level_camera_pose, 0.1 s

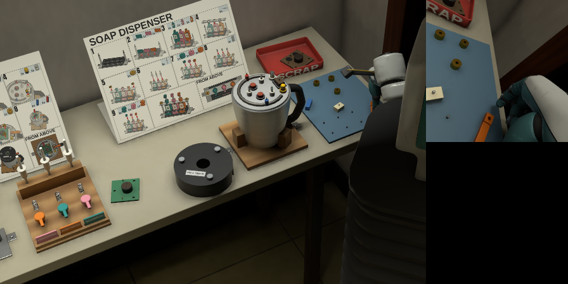R 343 1304 1463, 0 100 1, 10 -1 100, 43, tips 15 7 125, 15 87 126, 6 43 77, -10 40 66, -22 40 59. Base. Camera 2150, -5 70 71, 100 7 0
R586826616500600501510499600043t500500500i500500500m500500500r500500500l500500500 B500500500

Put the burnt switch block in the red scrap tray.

R586826616500600501510499600077t500483499i506516499m499537546r500500499
